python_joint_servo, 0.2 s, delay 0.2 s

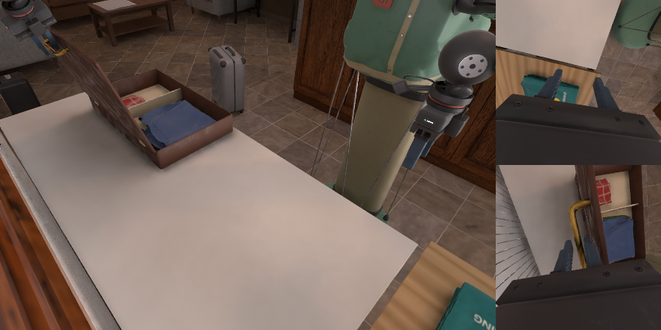R joints 91 43 -90 46 72 -106 88, 948 -662 389, -26 -31 -92, -96 1 27, 22. L joints 113 68 -120 136 85 -76 -23, 550 295 330, 7 0 -100, -100 1 -7, 59. Torso joints 822. Base. Camera 1146 394 736, -52 -53 -67, -72 69 1
right.servo_j([1.591, 0.757, -1.573, 0.809, 1.262, -1.857, 1.544])
right.gripper.move(0.022)
left.servo_j([1.971, 1.179, -2.090, 2.382, 1.492, -1.326, -0.397])
left.gripper.move(0.059)
torso.move(0.822)
base.move(0.000, 0.000, 0.000)

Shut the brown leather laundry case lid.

right.servo_j([1.576, 0.769, -1.568, 0.823, 1.261, -1.846, 1.550])
left.servo_j([1.970, 1.179, -2.091, 2.382, 1.491, -1.326, -0.397])
